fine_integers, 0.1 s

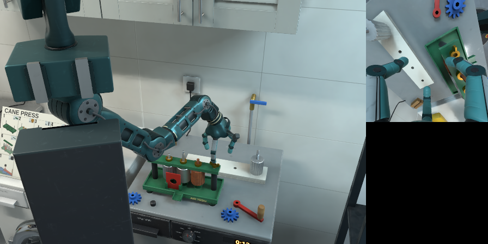R 377 -464 1015, 0 0 -100, -3 100 0, 89, tips 0 -53 153, 46 26 153, -46 26 153. Base. Camera -782 -109 1929, 83 -16 -54, -20 -98 -2
37712,-46441,101487,-427,31396,-1,8927,0,-5335,15275,4555,2630,15269,-4578,2643,15267,0,0,0

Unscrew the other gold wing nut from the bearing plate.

37678,-46435,101466,-420,31397,20,8952,0,-5343,15273,4642,2622,15264,-4617,2642,15269,6,0,2
